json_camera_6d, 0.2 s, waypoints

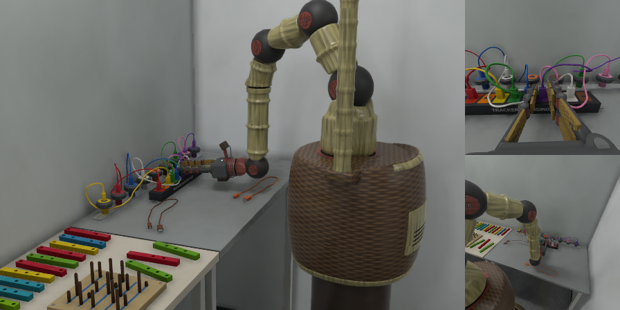R -170 48 2264, -92 3 40, 37 -29 88, 23. Base. Camera 734, 0 -96 -28
{"arm": {"position": [-0.170, 0.048, 2.264], "rotation": [-0.140, -0.956, -0.257, 0.371, -0.291, 0.882], "gripper": 0.023}, "base": [0.000, 0.000, 0.000]}

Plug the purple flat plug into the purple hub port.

{"arm": {"position": [-0.168, 0.046, 2.264], "rotation": [-0.146, -0.957, -0.249, 0.366, -0.286, 0.886], "gripper": 0.023}, "base": [0.000, 0.000, 0.000]}
